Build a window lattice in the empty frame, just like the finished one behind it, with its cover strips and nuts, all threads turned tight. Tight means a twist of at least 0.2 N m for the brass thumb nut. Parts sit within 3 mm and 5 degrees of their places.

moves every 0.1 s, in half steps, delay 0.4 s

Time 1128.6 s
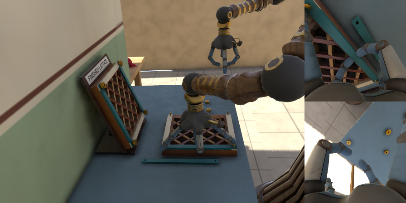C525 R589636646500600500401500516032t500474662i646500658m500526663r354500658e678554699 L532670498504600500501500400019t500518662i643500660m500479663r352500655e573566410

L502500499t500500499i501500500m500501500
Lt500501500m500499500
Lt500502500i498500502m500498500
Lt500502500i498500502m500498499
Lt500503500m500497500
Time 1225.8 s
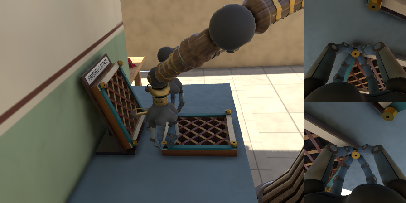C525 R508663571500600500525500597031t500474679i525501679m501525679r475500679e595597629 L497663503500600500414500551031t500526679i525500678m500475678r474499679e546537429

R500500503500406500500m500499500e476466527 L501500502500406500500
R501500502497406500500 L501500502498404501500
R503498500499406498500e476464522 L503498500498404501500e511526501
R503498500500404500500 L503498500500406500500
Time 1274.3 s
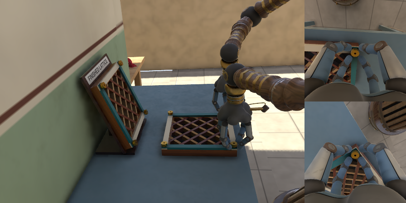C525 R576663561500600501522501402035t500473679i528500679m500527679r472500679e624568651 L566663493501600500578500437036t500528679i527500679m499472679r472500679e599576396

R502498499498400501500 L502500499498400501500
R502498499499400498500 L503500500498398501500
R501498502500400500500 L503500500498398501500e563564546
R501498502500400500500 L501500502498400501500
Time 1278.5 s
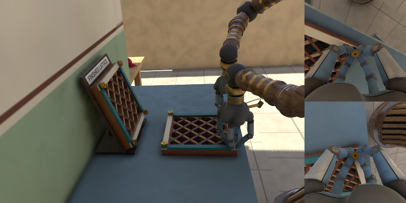C525 R576663561500600499523499403017t500482679i519499678m501519679r482501679e625570651 L566663493500600500578500438017t500519679i518499678m499482678r481501678e598574396

R503496497500554500500 L500496497500556500500
R503498497500518500500 L500496497500520500500
Ri468504478m496467477r533495477
hold
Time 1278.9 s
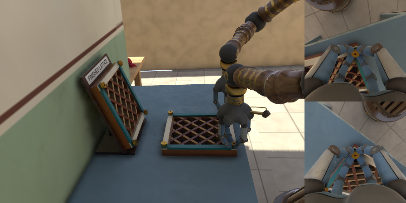C525 R576663562500600500452500412017t500482679i519499678m501519679r482501679e636584646 L566663493500600500516500401017t500519678i518499678m499482678r481500678e586559397

R502496499500502500500 L500496497500502500500
R502496499500518500500 L500496497500518500500
R502498499500536500500 L500496497500536500500i467506478m504532477r533497477
R502496499500544500500 L500496497500546500500
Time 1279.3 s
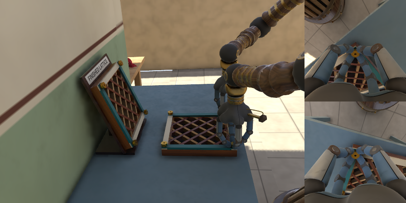C525 R576663562500600500438500422017t500482679i519500678m500519679r482501679e638586645 L566663493500600500499500400017t500519678i518499678m500482678r481500678e585557397

R502496499500546500500 L500496497498548501500
R502498499500546500500 L502496499498546501500e476464512
R502496499500546500500 L500496497500546500500
R502496499500546500500 L500496497500546500500
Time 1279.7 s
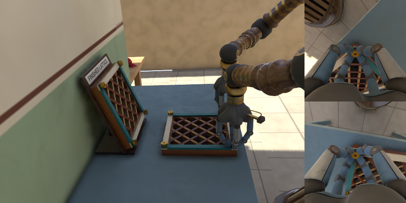C525 R576663562500600500425500434017t500482679i519500678m500519679r482501679e642591642 L566663493501600500480500402017t500519678i518499679m500482678r481500678e582553398

R502496499500546500500 L500496497501546502500
R503496497501546502500 L500496497500546500500
R503496497501546502500 L500496497500548500500
R502496499500546500500 L500496497500548500500e480466514
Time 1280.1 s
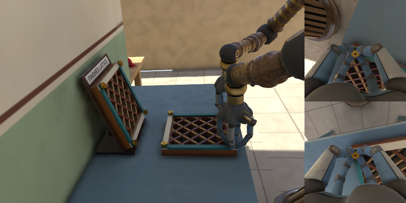C525 R576663562500600500406500465017t500482679i519500678m500519678r482500679e647597637 L566663493500600500447500415017t500519678i519500679m501482678r481499678e578547401

R502496499500546500500 L500496497500546500500
R502496499500546500500e517522471 L500496497500546500500
R502496499500546500500 L500496497501546502500
R502496499500544500500 L502496499501546502500
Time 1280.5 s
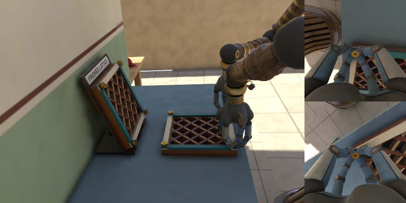C525 R576663562500600500400500500017t500482679i519500678m500519679r482500679e653604631 L566663493500600500421500439017t500519678i519500679m500482678r481499678e574540404

R502496499501546502500 L500496500500548500500
R503496497501546502500 L499496498500548500500
R502496499500546500500 L500496500500548500500e482466522
R502496499500546500500i468505478m494467477r533493477 L500496500500548500500
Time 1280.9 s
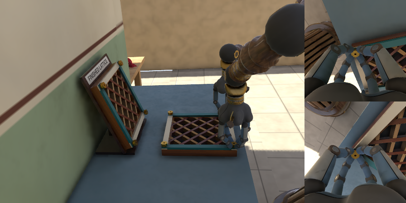C525 R576663562500600500406501535017t500482679i519499678m501519678r482501679e658609624 L566663493500600500405500470017t500519678i518500679m500482678r481500678e571535407

R502496499500546500500 L500496500500546500500e495490507
R502496499501546502500 L500496500501546502500e505508493
R500496497501548502500i468508478m492467478r532491478 L502496499501548502500i468509478m508533477r533494477
R500496497500548500500e514516457 L500496500500548500500e495490507
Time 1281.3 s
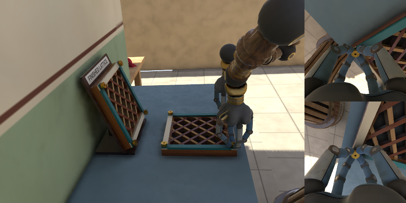C525 R576663562500600500424501565017t500482679i519498678m502519678r482502678e663614615 L566663493500600500400500506017t500519678i518498678m498482678r481501678e567529411

R502496499500544500500 L500496500500544500500i469511478m510532477r533492476e503506495
R502496499501526502500m491467477r532490477 L501496502500528500500e507512489
R502496499501510502500 Lt499477486i469513478m511532477r533490476
Rt501523485i468510478m489467477r532488477
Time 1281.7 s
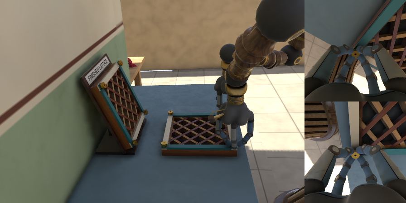C525 R576663562500600500451500587017t500482679i519498678m503519678r482503678e667618606 L566663493500600500408500540017t500519678i517497678m496482678r481503678e567529411

hold
R502496499500502500500 L502496499500504500500t499477486i469514478m512532477r533489477
R502496499500514500500 L502496499500516500500
R502496499501526502500t501523485i468511478r533487477 L502496499500526500500t499477486i469515478m513532477r533488477
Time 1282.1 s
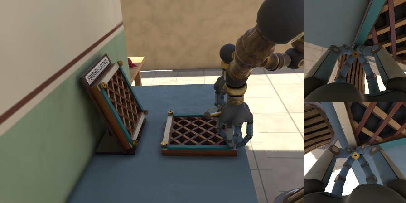C525 R576663561500600500466500594017t500482679i519497678m503519678r482503678e668619602 L566663493500600500416500554017t500519678i517496678m496482678r481503678e568531410

R502496499501530502500 L503496500500530500500
R502496499500528500500t501523485i468512478m488467477r533486477 L501496502500530500500t499477486i469516477r533487476e498498504
R502496499500518500500 L503496500500520500500t499477486m514532477
L502496499t499477485
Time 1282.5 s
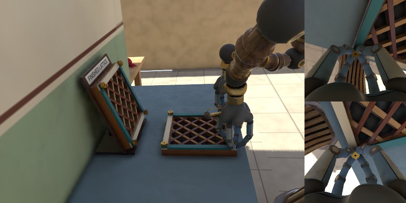C525 R576663561501600500472500596017t500482678i519497678m503519678r482503678e669620600 L566663493500600500419500559017t500519678i517497678m496482678r481503678e567529411

R502496499500504503500t501523485i469513478m487467477r533485476 Lt498477485r533487476
Lt498477486m514532476r533486476
Lt498477485
Rt501523485i469514478m486467476r533485476 L500496500500506500500t498477486i468514477
